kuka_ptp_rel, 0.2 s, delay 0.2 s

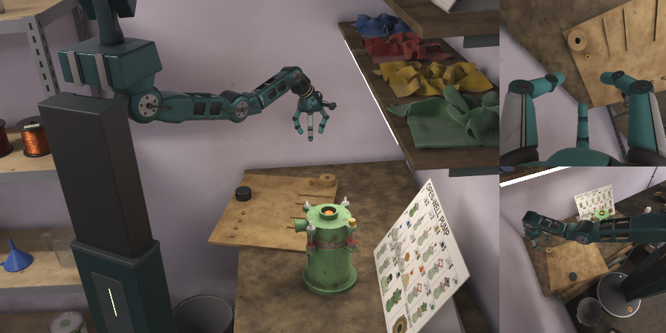R joints 20 64 40 -12 -65 -161, 685 -241 223, 0 1 -100, -80 60 0, 64, tips 0 -41 152, 35 20 152, -35 20 152. Torso joints 755. Base. Camera -928 -946 1041, 75 46 -47, 48 -87 -8

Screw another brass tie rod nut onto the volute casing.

PTP_REL {A1 0.01, A2 -0.02, A3 0.26, A4 0.03, A5 -0.23, A6 -0.06}
GRIP(64.8)
SET_torso({t1 -18.8})
